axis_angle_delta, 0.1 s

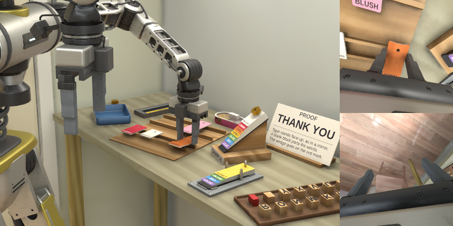R 351 -305 329, 0 0 -100, 0 100 0, 110. L 387 376 37, 0 0 -100, 90 -43 0, 43. Base. Camera 674 -1071 608, -22 92 -32, 97 23 1

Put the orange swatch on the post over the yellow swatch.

right position: 0.0 0.0 0.0
left position: 0.0 0.0 1.5; rotation: -0.55 0.81 -0.22 0.1; gripper: 4.2
base: 0.0 0.0 0.0
